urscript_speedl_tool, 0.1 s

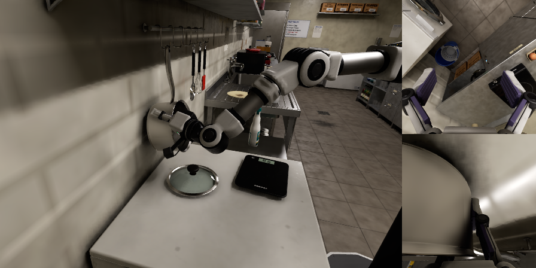R -131 253 674, -82 -8 57, -33 -75 -58, 5. L 469 22 77, 0 100 0, 50 0 -86, 96. Camera 482, 2 42 91, 100 -4 0

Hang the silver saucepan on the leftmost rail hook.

speedl(in_tool([0.003, 0.001, -0.005, 0.00, 0.00, 0.09]), a=5) # right
rq_move(255) # right
speedl(in_tool([0.000, 0.001, 0.000, 0.00, 0.00, 0.00]), a=5) # left
rq_move(0) # left
